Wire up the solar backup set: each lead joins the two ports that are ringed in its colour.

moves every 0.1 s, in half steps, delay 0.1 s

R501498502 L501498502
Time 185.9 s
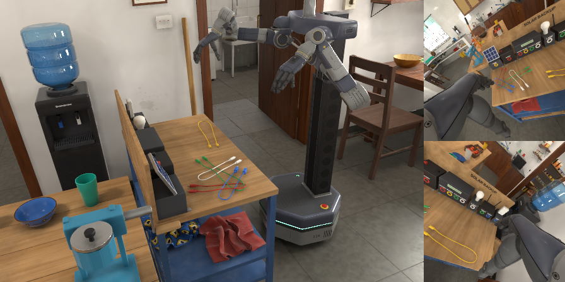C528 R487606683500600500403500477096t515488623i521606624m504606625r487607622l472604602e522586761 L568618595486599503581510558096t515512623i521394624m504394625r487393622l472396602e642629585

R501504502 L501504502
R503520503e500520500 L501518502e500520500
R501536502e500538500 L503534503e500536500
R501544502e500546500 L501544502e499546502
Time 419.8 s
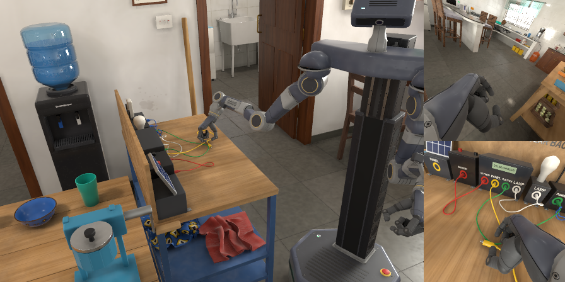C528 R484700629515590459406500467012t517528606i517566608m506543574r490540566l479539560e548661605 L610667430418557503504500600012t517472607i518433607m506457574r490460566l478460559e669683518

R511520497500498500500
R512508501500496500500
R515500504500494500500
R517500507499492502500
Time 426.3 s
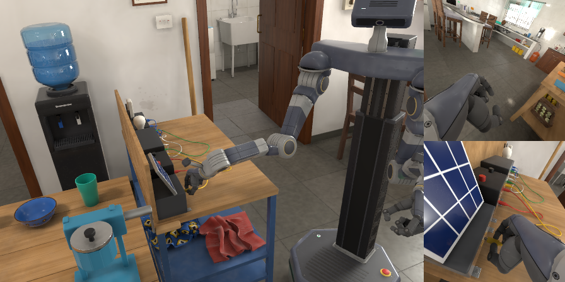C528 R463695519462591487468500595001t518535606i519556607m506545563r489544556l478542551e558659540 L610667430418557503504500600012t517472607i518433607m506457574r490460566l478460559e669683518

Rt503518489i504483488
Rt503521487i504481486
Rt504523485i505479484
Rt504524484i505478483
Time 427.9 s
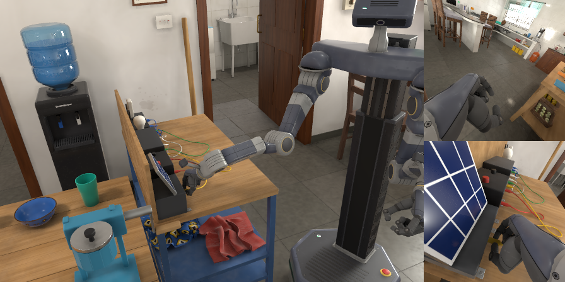C528 R461694517462592488468500595000t515536605i518557608m506545563r489544556l478542551e555656539 L611667430418557503504500600012t517472607i518433607m506457574r490460566l478460559e669683517

R496496499498498506500
R499498502496498509500
R501498502494498515500
R501498502493500517500
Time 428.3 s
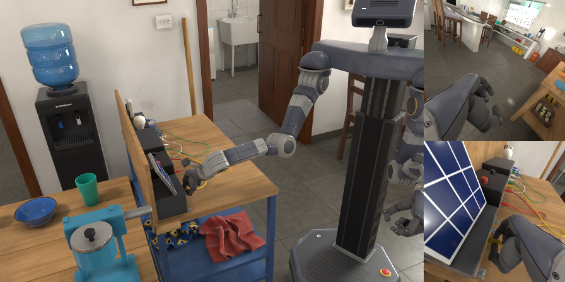C528 R461695517457589485468500595000t516536606i519557608m506545563r489544556l478542551e557659540 L610667430418557503504500600012t517472607i518433607m506457574r490460566l478460559e669683517

R502498501496500514500
hold
R500496500
hold
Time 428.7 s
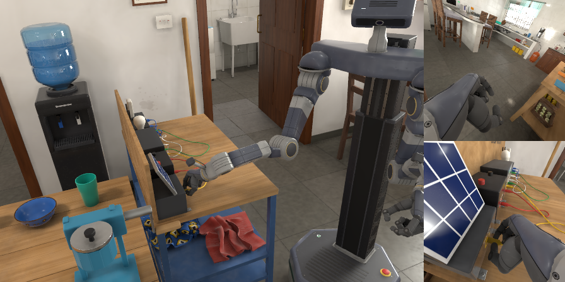C528 R461695518451586484468500595000t516536606i519557608m506545563r489544556l478542551e560663542 L610667430418557503504500600012t517472607i518433607m506457574r490460566l478460559e669683518

Rt503518489i504482488
R501496502t501507497i501493497
Rt500499500i500501500
Rt500498500i500502500
R503498503t500497499i500503499
Rt500496501i500504500
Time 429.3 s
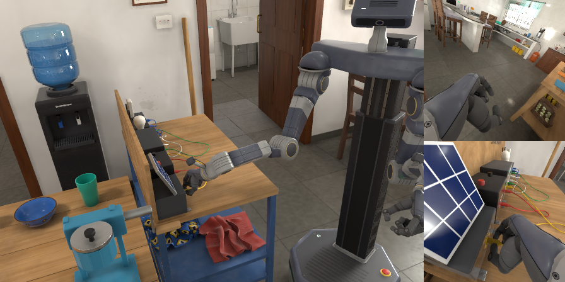C528 R461694518451585483468500595002t516534606i518558608m506545563r489544556l478542551e560663542 L610667430418557503504500600012t517472607i518433607m506457574r490460566l478460559e669683518

R505498503t500492502i499508500m500499505r500498503l501499504
R507484504t501495500i499506500m500499506r500499503l501499503
R512468503t501498499m500500506r500499505l501498506
R525452509m500500506r501497504l500500503
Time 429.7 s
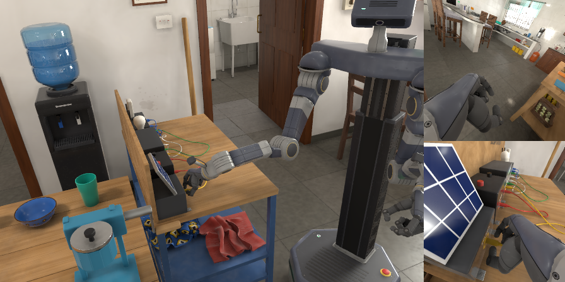C528 R461693518451585483468500595013t516527607i518565608m506544567r490542559l478541554e561663543 L610667430418557503504500600012t517472607i518433607m506457574r490460566l478460559e669683518

R540444515498496499500m500500505r501497504l500500503
R559448520495484503500m500499504r500498503
R574456524492472506500m500500502r500500502l501500502
R582464526490462508500r500500502l501499502
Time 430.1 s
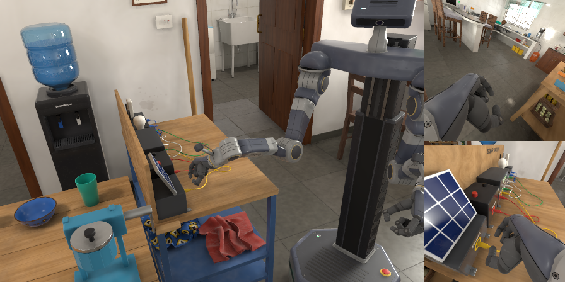C528 R470682520451585479462501593012t517528606i517566608m506544573r490539563l478540557e567668545 L610667430418557503504500600012t517472607i518433607m506457574r490460566l478460559e669683518

R587468525487456509500t500498500i500502500l501499502
R587470525485452510500t499491501i499510500r500501501
R583472524484450512500t497485507i497518508r500501501
R575474520484450512500t497485508i498514508
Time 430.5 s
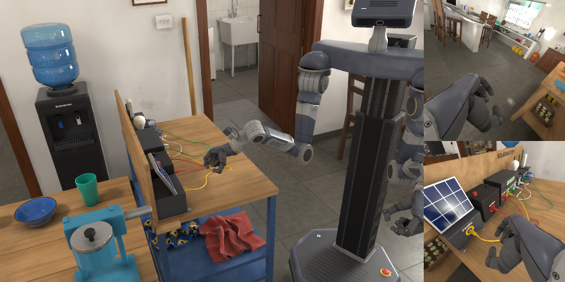C528 R489675525456579456435506575016t517525606i517569608m506544574r490540565l479539559e583680561 L610667430418557503504500600012t517472607i518433607m506457574r490460566l478460559e669683518

R568478516485450510500i499509506
R561482512485452510500t500495504
R553486510485454510500
R546490508485456509500
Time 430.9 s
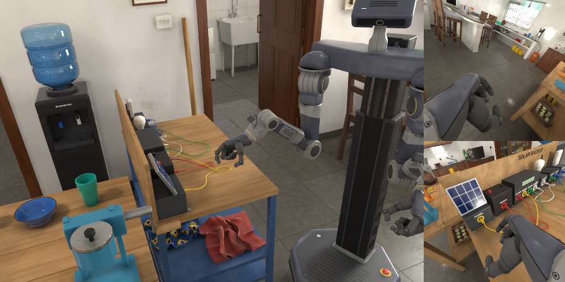C528 R504670527471569434411506545039t514510614i515584616m506544574r490540566l479539560e596684579 L610667430418557503504500600012t517472607i518433607m506457574r490460566l478460559e669683517

R538492506488460507500
R532492504490466508500
R526494503490472506500
R522494502493478504500
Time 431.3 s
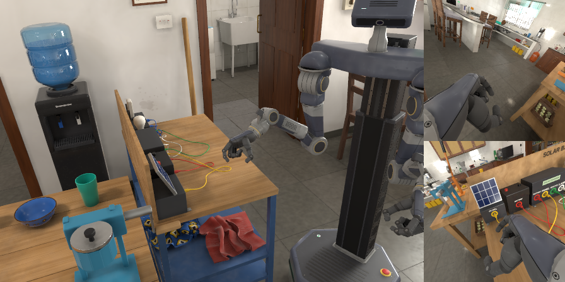C528 R514668528488561422401502516040t515509616i515585616m506544574r490540566l479539560e605683587 L610667430418557503504500600012t517472607i518433607m506457574r490460566l478460559e669683517

R518496503495484505500
R510496503495490503500
hold
R502500501
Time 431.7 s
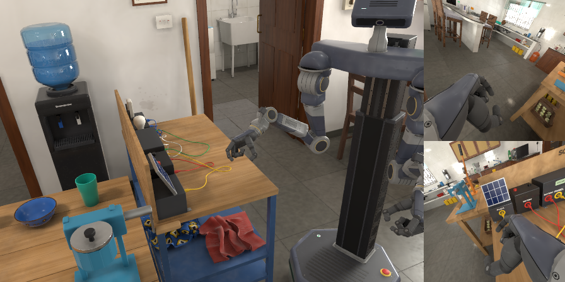C528 R517667529497557418400499504040t515509616i515585616m506544574r490540566l479539560e608683588 L610667430418557503504500600012t517472607i518433607m506457574r490460566l478460559e669683517

hold
hold
hold
hold
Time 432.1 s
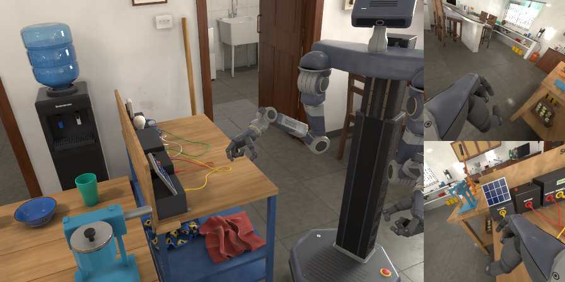C528 R517667528497557418400500503040t515509616i515585616m506544574r490540566l479539560e608683588 L610667430418557503504500600012t517472607i518433607m506457574r490460566l478460559e669683517

hold
hold
hold
hold
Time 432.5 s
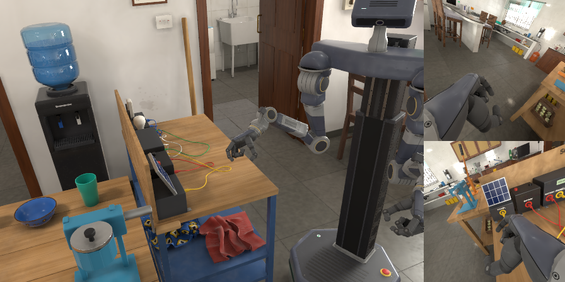C528 R517667528497557418400500503040t515509616i515585616m506544574r490540566l479539560e608683588 L610667430418557503504500600012t517472607i518433607m506457574r490460566l478460559e669683517

done
